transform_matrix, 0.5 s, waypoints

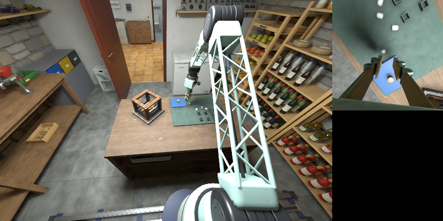R 929 -95 947, -1 1 -100, -77 64 2, 38. Base. Head -5 47. Camera 60 203 1707, 68 -5 -73, -8 -100 0
matrix: -0.635 -0.772 -0.012 0.929 -0.772 0.635 0.013 -0.095 -0.003 0.018 -1.000 0.947; gripper: 0.038
base: 0.000 0.000 0.000
head: -0.080 0.816

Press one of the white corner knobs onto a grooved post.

matrix: -0.628 -0.778 -0.004 0.929 -0.778 0.628 0.004 -0.126 -0.001 0.006 -1.000 0.929
head: -0.082 0.816
